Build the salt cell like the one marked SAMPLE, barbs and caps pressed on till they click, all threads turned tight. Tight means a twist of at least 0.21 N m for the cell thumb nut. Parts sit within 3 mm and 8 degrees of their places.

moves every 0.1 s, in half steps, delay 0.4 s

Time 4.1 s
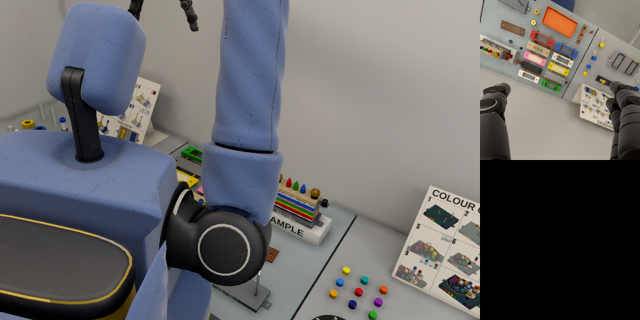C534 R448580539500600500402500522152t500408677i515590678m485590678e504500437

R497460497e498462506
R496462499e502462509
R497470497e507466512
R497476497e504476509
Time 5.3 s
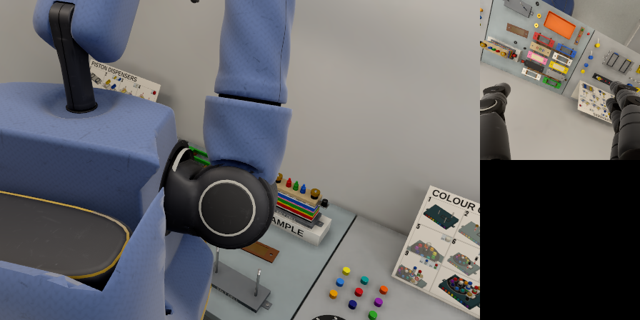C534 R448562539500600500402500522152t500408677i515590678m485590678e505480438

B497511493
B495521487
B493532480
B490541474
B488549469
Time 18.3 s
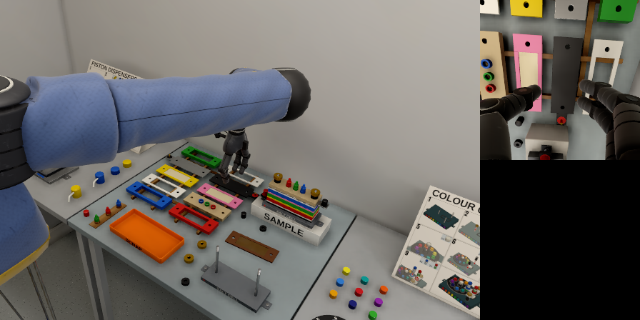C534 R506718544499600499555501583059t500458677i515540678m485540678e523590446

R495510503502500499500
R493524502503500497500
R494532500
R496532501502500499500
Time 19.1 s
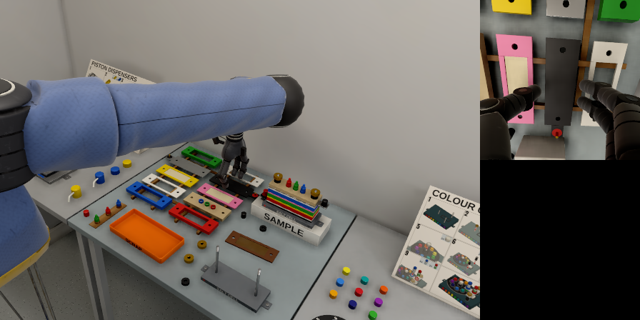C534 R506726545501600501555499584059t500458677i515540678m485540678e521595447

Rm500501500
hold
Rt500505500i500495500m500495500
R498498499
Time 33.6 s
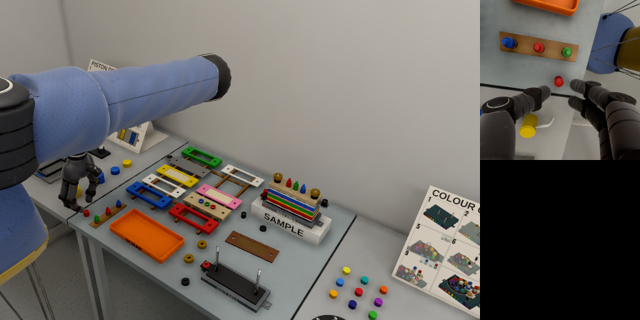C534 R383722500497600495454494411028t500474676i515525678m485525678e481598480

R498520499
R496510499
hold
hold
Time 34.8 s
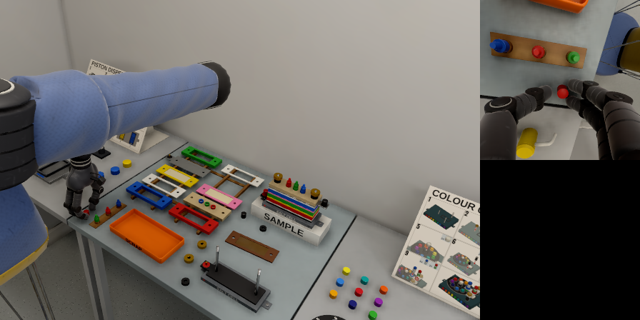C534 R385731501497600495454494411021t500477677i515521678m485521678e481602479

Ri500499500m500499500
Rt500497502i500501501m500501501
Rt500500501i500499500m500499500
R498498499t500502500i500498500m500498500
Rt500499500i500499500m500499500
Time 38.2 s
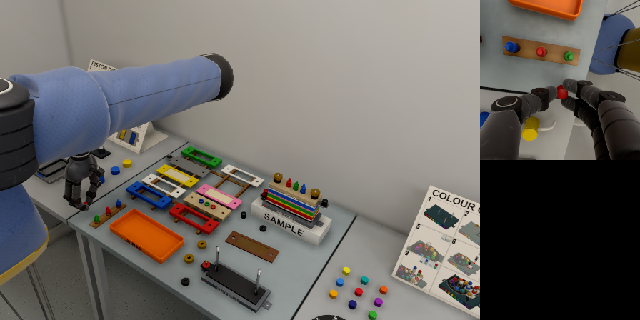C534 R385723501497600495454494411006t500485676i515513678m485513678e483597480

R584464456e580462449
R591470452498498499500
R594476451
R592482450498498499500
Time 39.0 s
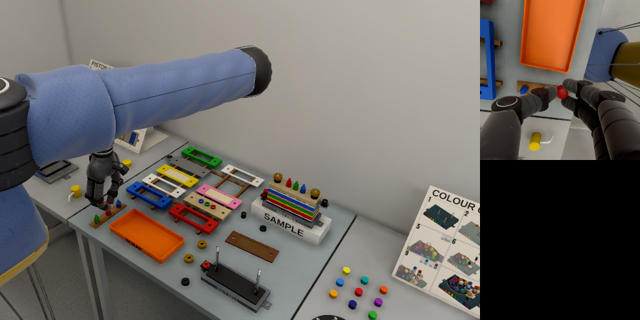C534 R409710488497600495455494411006t500485676i515513678m485513678e507586464

R598496450498498499500e571482399
R596498451498496499500e565484397
R596500451e562488390
R596502451e557490387
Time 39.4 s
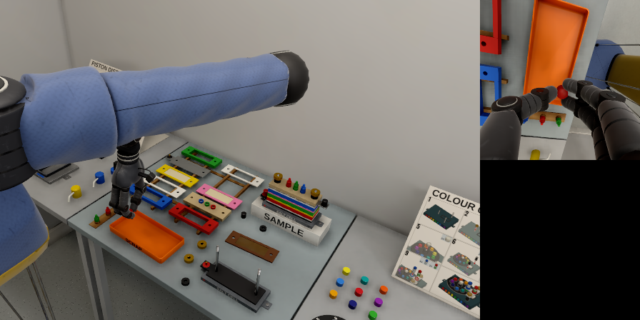C534 R430708477496600494456493410006t500485676i515513678m485513678e524581446

R594506451500498500500e549490387
R594510451
R596514451
R591522452499498498500
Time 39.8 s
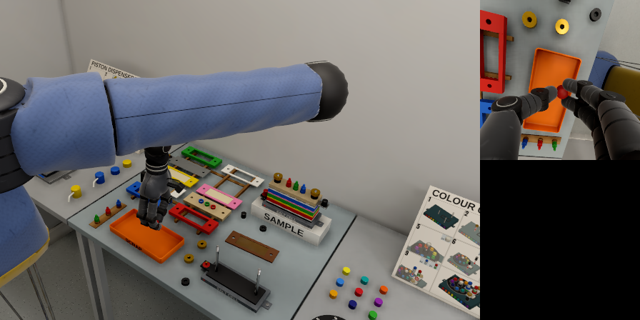C534 R451708466496600493458492409006t500485676i515513678m485513678e538578423

R584530458e521508413
R569536467e515512429
R545538479500500500500e509514453
R519534491
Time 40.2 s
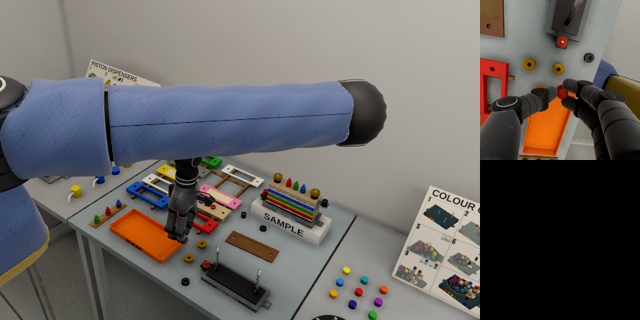C534 R472710455496600493459492409006t500485676i515513678m485513678e548577399

R502522501
R496512501
R496502499
hold
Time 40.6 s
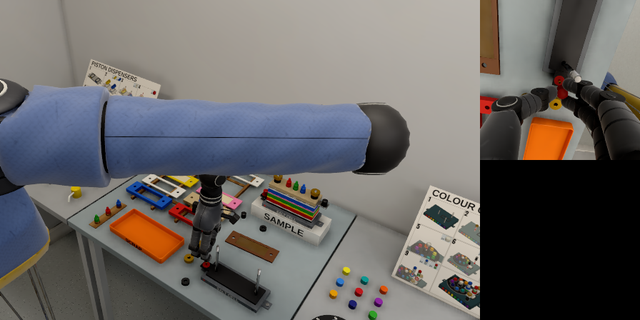C534 R488718448496600493460492409006t500485676i515513678m485513678e551579384

Ri500495498m500498500
hold
R498498501
Ri500496499
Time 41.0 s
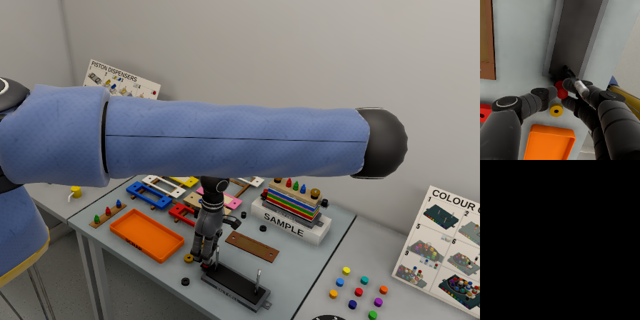C534 R488722448496600493460492409006t500485676i515513678m485513678e551581384

Rt500503499i500497499m500498499
R498496501
hold
hold
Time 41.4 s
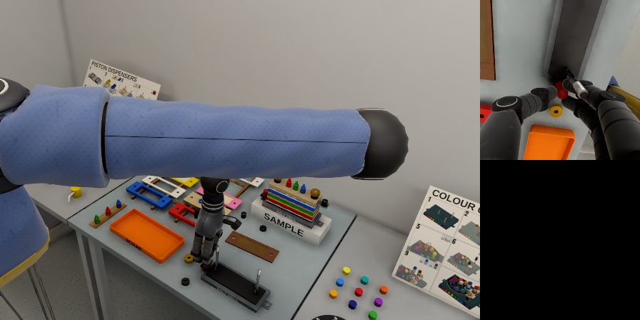C534 R488722448496600493460492409006t500485676i515513678m485513678e551581384

hold
hold
R496498499498500499500
R496500499
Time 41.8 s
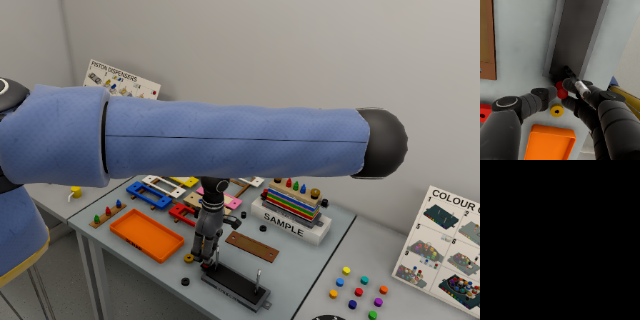C534 R488722448496600493460492409006t500485676i515513678m485513678e551581385

R496502499
R498504499
R498504499
R498504499
R498504499
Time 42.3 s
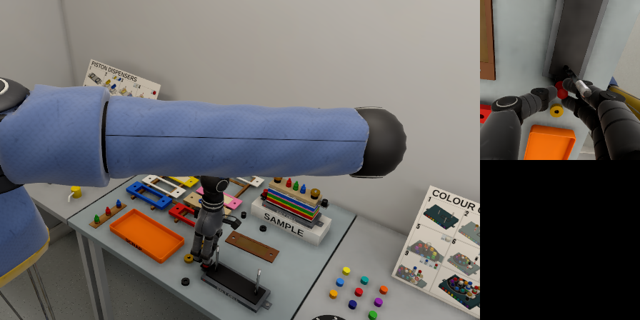C534 R488722448496600492460491409006t500485676i515513678m485513678e551581385

hold
R496500499
hold
hold
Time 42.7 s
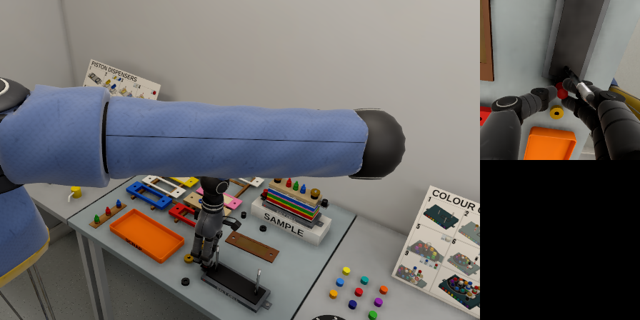C534 R488724448496600492460491409006t500485676i515513678m485513678e551582386

hold
hold
hold
R499496498
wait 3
R496500499t500505498i500495498m500497499
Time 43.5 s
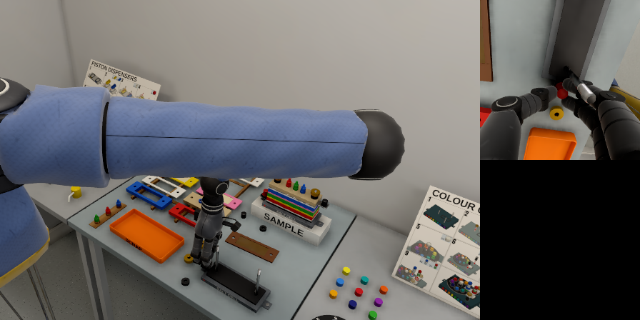C534 R488724448496600492460491409006t500485676i515513678m485513678e551582386

R496502499t500506498i500494498m500496499
R496502499
R498500499t500505498i500496498m500497499
R498500499t500501499i500499499m500499499
Rt500499500i500501500m500501500
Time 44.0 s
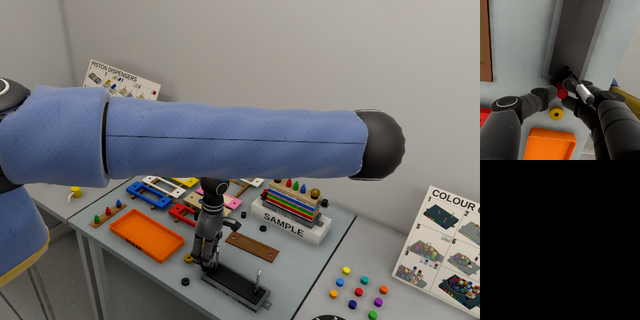C534 R488724448496600492460491409006t500485676i515513678m485513678e551582385

Rt500498500i500502500m500503500
Rt500497500i500503500m500504500
Ri500503500
hold
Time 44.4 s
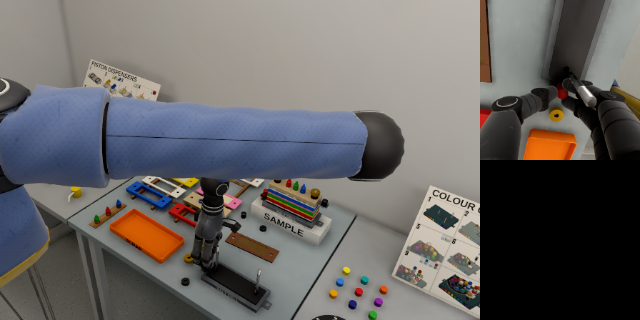C534 R488725448496600492460491409006t500485676i515513678m485513678e551583386

Ri500502500
Rm500501500
hold
hold
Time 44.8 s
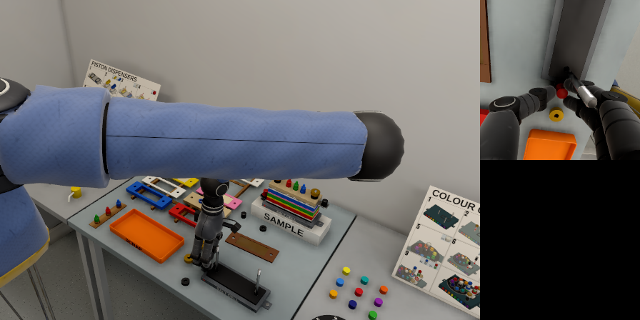C534 R488725448496600492460491409012t500482676i515516678m485517678e551583386

hold
R496478499
R498458501500504500500t500495501i500505500m500504500
R501448513500520500500t500487501i500513500m500513500
R503450526500540500500t500479500i500521500m500521500e502476492
R506458539501556498500t500475500i500525500m500525500e500484500
R509466550501566498500t500481500i500519500m500520500e499492504
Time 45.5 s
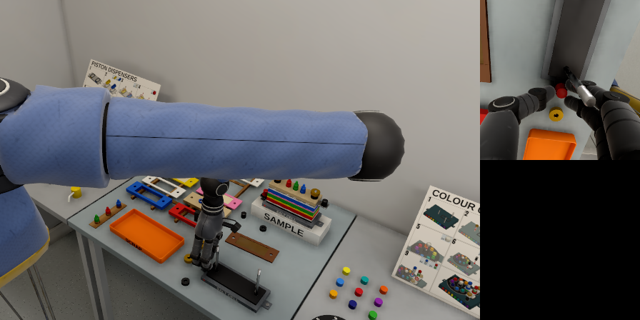C534 R488724447496600492460491409014t500481676i515518678m485518678e551582385

R508470554501572498500t500489500e501496502
R508474554502576499500i500505500m500505500e498498506
R510474555501580496500
R510476555501582496500
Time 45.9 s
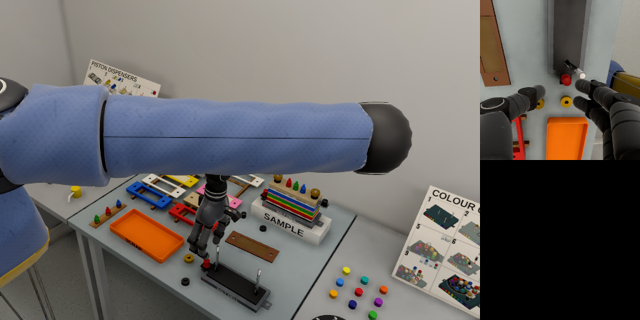C534 R490714453495600494437492422053t500461677i515537678m485537678e551577384

R509484552501582496500
R508480556501584496500e497500520
R508482556499584498500
R509482558499584498500
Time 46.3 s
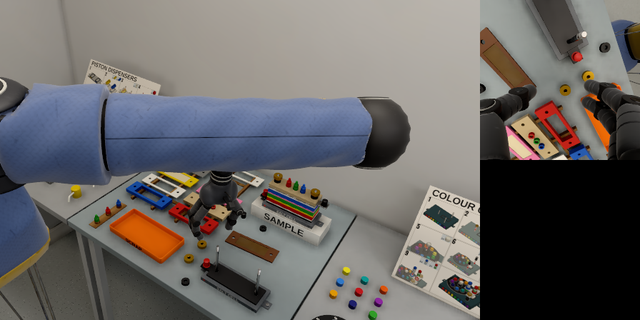C534 R492708465494600498406494468075t500451677i515548678m485548678e551576387

R510484556499584496500
R508484556499582496500e490506537
R510488555499580498500e487504542
R509488558499578498500e486506544
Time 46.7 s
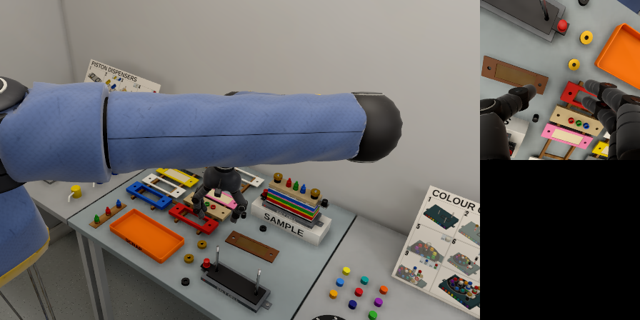C534 R495705476496600501404496529075t500450677i515548678m485548678e550577392

R509490558499572498500e487508542
R509494560498564499500
R511492561498552499500
R510502556498536499500
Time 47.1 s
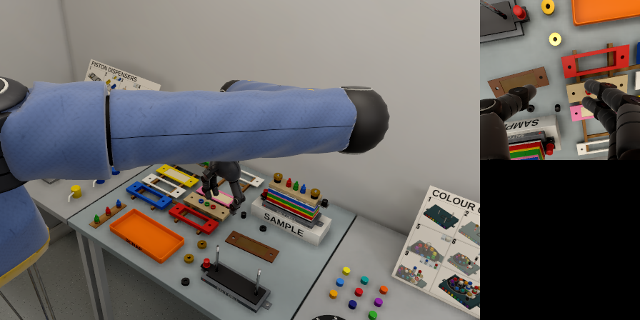C534 R498703489499600501438498578075t500450677i515548678m485548678e547578401

R507512545501518498500
R504516532
R500512515
hold
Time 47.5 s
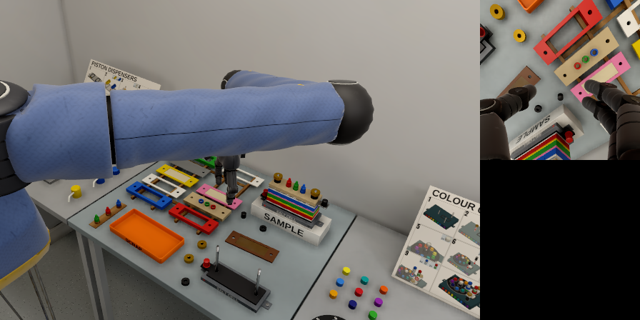C534 R501702502499600500481500598075t500450677i515548678m485548678e544580411

hold
hold
R499486510
R503478526500502500500e492476523
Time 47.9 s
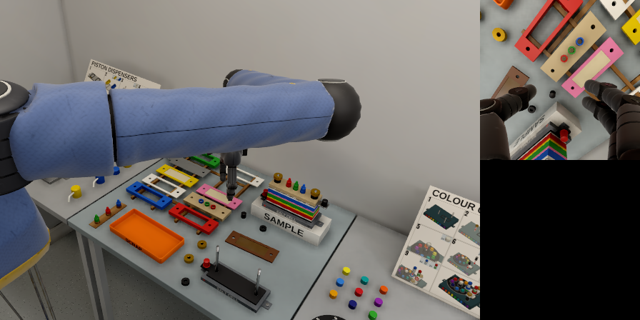C534 R502705509500600500489500599075t500450677i515548678m485548678e541583416

R507482550500512500500e480466544
R514492572500522500500e472486559
R517504590500534500500e464508567
R520522594500542500500e457532575
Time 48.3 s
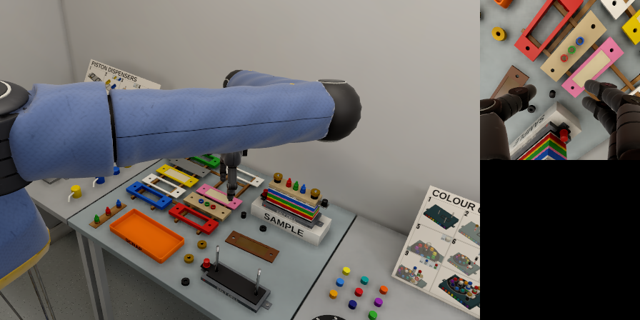C534 R503704510500600500489500599075t500450677i515548678m485548678e541582417

R521524601501546498500e450536580
R521532599501548498500e443546580
R521534599502548499500e437544580
R521538593503546497500
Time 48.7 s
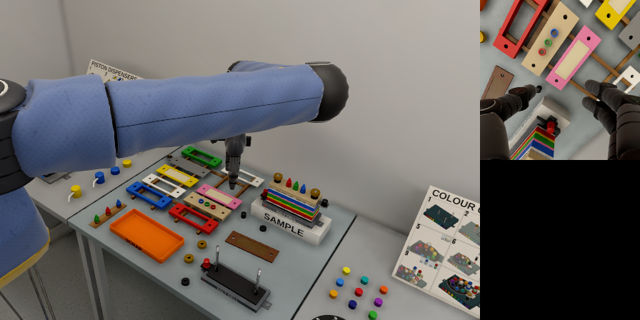C534 R506703524499600499504501600075t500450677i515548678m485548678e536579428

R516544579503534497500
R512542563502522499500
R510534542502512499500
R506528524
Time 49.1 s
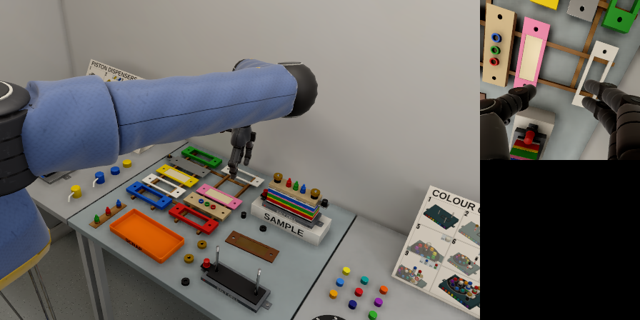C534 R512710545499600499538502592075t500450677i515548678m485548678e524586445

R503516511
hold
hold
hold
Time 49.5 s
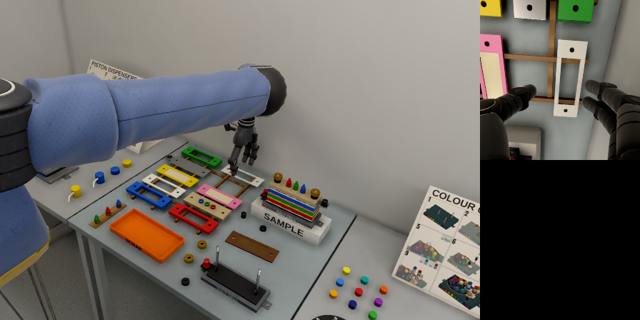C534 R515719559499600499555502584075t500450677i515548678m485548678e512594458

R496510499502500499500
R497524497503500497500
R495532497
R497532497502500499500
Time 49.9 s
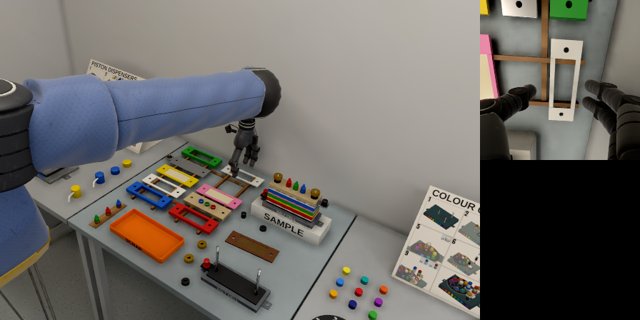C534 R516722561499600500555501583075t500450677i515548678m485548678e510596459

R496528499
R497518497t500504500i500496500m500496500
R495508497t500505500i500495500m500495500
R493500494t500505500i500495500m500495500
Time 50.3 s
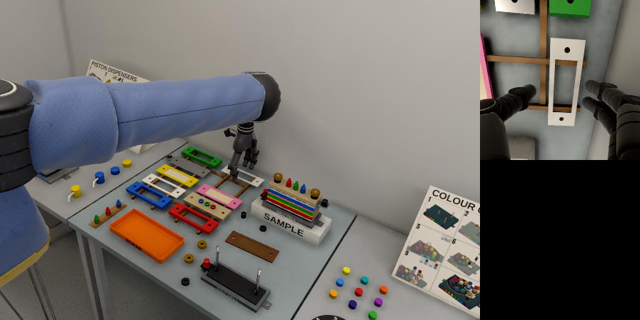C534 R516726560501600501555499583075t500450677i515548678m485548678e510599459

R492496492t500505500i500495500m500495500
R492496492t500503500i500498500m500498500e499498504
R494498492t500506499i500495499m500495499
R494496492t500509498i500492499m500492499
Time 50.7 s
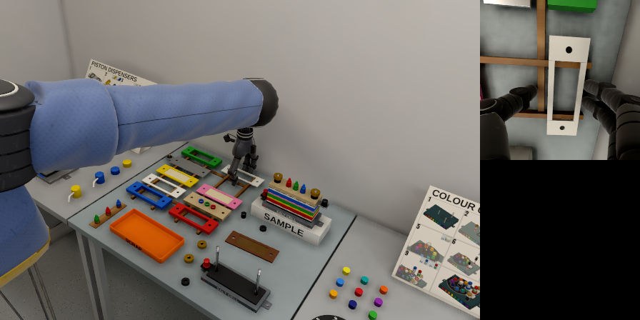C534 R516731560501600502555498583070t500453677i515546678m485546678e509602459

Rt500499500i500499500m500498500
R497498497t500497500
Rt500500501i500499500m500499500
Rt500507499i500495499m500496499
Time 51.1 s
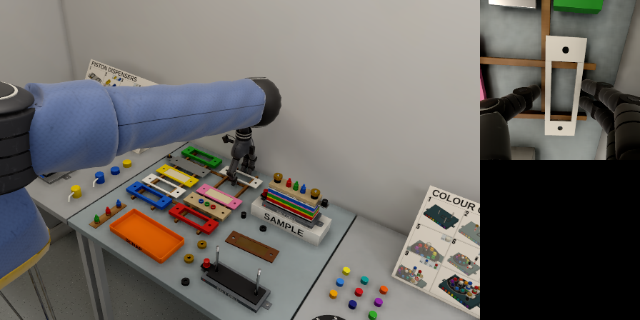C534 R514731559501600502555498584061t500458677i515542678m485542678e511601458

Rt500511499i500492499m500493499
Rt500499500i500500501m500500501
Rt500502500i500498500m500498500
Rt500506499i500495499m500494499
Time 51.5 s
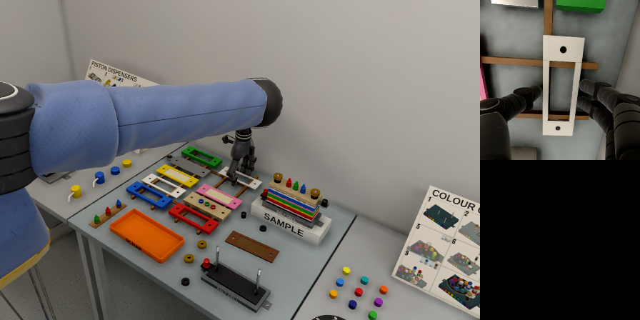C534 R514731558501600502555498583058t500459676i515540678m485539678e511601457

Rt500510498i500492498m500492498
hold
R497494497t500510498i500492499m500492499
R497486497
R498478499
R498470499
R496464499
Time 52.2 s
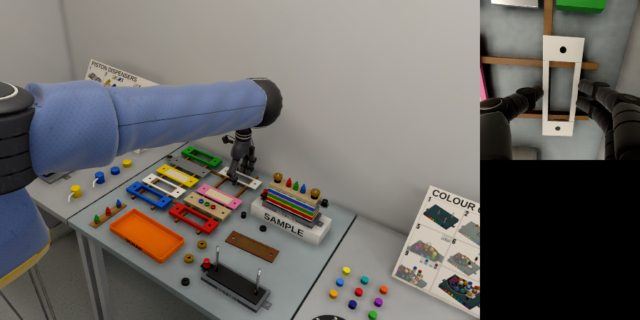C534 R514731558501600502555498583051t500463676i515537678m485537678e511601457

R496464499
R496470499
hold
R498492499
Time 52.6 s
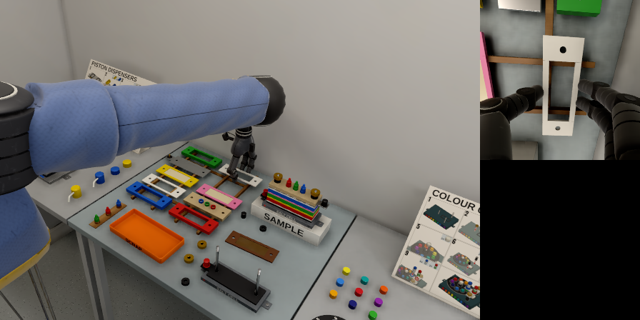C534 R514727558501600502555498583051t500463676i515537678m485537678e512599456

hold
hold
R497480489
R496464476500498500500
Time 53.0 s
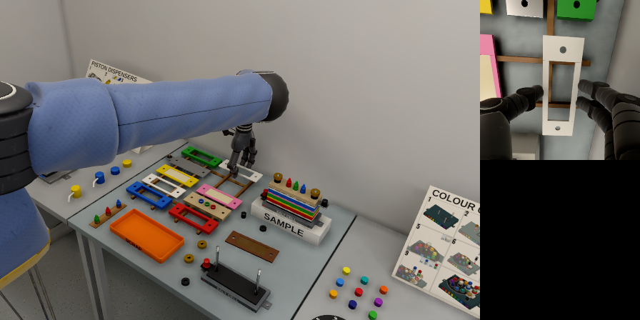C534 R514723558501600502555498583051t500463676i515537678m485537678e514596455

R496450451500490500500
R495448426500478500500e554460444
R496448406500454500500
R495452395498432499500
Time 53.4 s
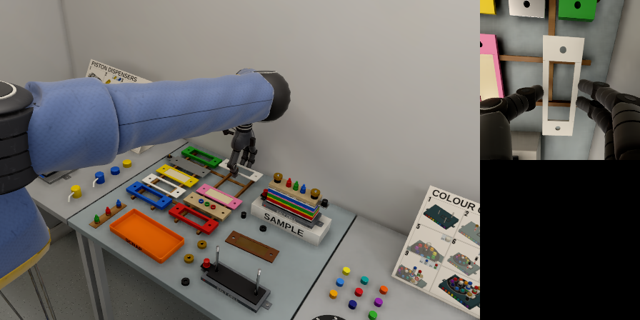C534 R514720557501600502555498584051t500463676i515537678m485537678e515596455

R493460393498420501500
R494464399498418501500e547454424
R495470401498416501500e541456432
R495470401498414501500e539456432
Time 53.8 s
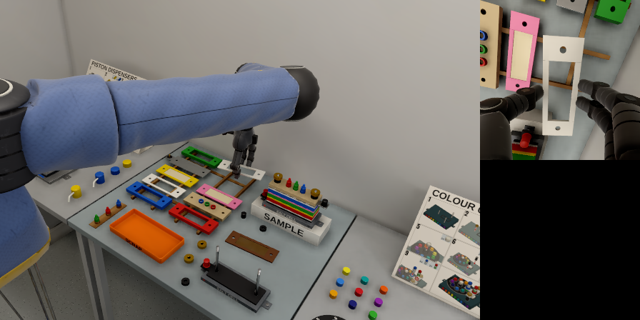C534 R514710541501600503533497594051t500463676i515537678m485537678e527587441

R494474405498416501500e533464432
R494476405498414501500e528464435
R496480408498416501500
R495478410498416499500
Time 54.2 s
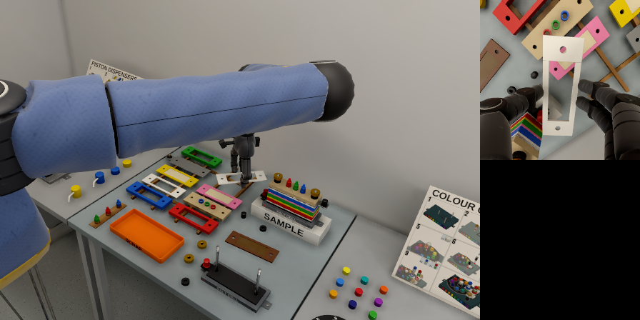C534 R513703520500600503473497596051t500463676i515537678m485537678e538576423

R495482410498416499500
R495482412498416501500e516472440
R496482408498416501500e516470434
R494482405498416499500e514476431
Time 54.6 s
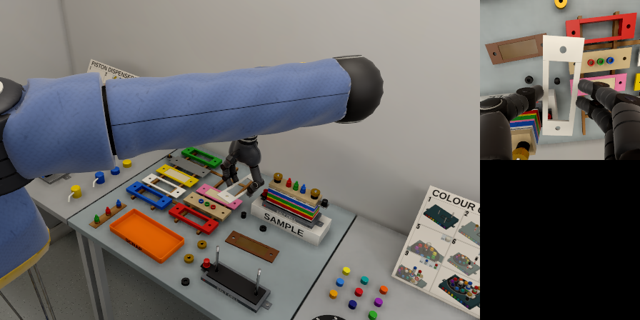C534 R512699499498600502422498562051t500463676i515537678m485537678e545568408

R495486403498418499500e513482429
R495488401498418499500e511484426
R493490395498416499500e513490412
R492490392498418499500e515512396
